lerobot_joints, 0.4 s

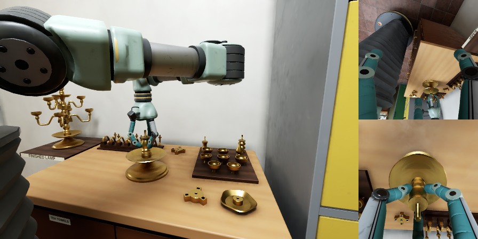R joints 27 90 -29 128 -125 107 161, 311 -435 1009, 0 0 -100, 92 40 0, 28, tips 0 -22 146, 18 10 146, -20 11 146. L joints 89 30 -64 106 -116 125 40, 429 73 1153, -14 -28 -95, 99 4 -15, 142, tips 0 82 147, 71 -41 147, -71 -41 147. Torso joints 431. Base. Camera -272 -296 1198, 89 -42 -18, -43 -90 -2
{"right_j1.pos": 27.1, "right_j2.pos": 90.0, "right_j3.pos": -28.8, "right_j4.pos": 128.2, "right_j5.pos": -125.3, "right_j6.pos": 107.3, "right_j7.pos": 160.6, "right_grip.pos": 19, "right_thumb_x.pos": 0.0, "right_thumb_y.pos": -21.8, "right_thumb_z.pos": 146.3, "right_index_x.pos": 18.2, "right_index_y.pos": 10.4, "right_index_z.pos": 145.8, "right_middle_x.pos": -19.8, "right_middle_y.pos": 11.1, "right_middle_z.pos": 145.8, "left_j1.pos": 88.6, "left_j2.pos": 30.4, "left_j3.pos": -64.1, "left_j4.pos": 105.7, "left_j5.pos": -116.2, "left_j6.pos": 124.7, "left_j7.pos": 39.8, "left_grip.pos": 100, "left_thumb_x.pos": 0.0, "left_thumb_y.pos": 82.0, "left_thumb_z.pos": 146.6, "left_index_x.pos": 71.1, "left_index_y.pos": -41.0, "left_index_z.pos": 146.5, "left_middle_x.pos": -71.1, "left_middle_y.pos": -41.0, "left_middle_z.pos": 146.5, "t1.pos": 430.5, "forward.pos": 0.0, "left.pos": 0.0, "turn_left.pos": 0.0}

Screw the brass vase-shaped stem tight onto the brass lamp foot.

{"right_j1.pos": 27.0, "right_j2.pos": 90.3, "right_j3.pos": -28.8, "right_j4.pos": 128.0, "right_j5.pos": -124.6, "right_j6.pos": 106.6, "right_j7.pos": 142.2, "right_grip.pos": 24, "right_thumb_x.pos": 0.0, "right_thumb_y.pos": -25.5, "right_thumb_z.pos": 146.7, "right_index_x.pos": 22.1, "right_index_y.pos": 12.6, "right_index_z.pos": 146.1, "right_middle_x.pos": -22.9, "right_middle_y.pos": 13.2, "right_middle_z.pos": 146.0, "left_j1.pos": 88.6, "left_j2.pos": 30.3, "left_j3.pos": -64.1, "left_j4.pos": 105.7, "left_j5.pos": -116.2, "left_j6.pos": 124.7, "left_j7.pos": 39.8, "left_grip.pos": 100, "left_thumb_x.pos": 0.0, "left_thumb_y.pos": 82.0, "left_thumb_z.pos": 146.6, "left_index_x.pos": 71.1, "left_index_y.pos": -41.0, "left_index_z.pos": 146.5, "left_middle_x.pos": -71.1, "left_middle_y.pos": -41.0, "left_middle_z.pos": 146.5, "t1.pos": 430.5, "forward.pos": 0.0, "left.pos": -0.1, "turn_left.pos": 0.0}
